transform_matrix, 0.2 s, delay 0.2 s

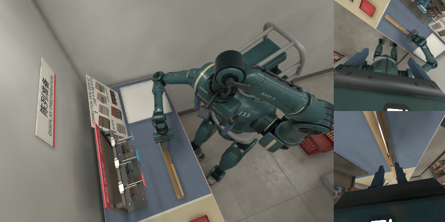R 401 -138 108, 21 53 -82, -93 36 0, 30. L 351 28 623, 0 0 -100, 0 -100 0, 110. Base. Camera 639 166 1106, -34 -43 -84, -77 64 -1
right matrix: -0.301 -0.931 0.206 0.401 -0.766 0.364 0.530 -0.138 -0.568 0.002 -0.823 0.108; gripper: 0.030
left matrix: 1.000 0.001 0.001 0.351 0.001 -1.000 -0.001 0.028 0.001 0.001 -1.000 0.623; gripper: 0.110
base: 0.000 0.000 0.000

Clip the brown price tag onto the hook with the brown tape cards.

right matrix: -0.301 -0.931 0.206 0.399 -0.766 0.365 0.530 -0.133 -0.568 0.002 -0.823 0.083; gripper: 0.025
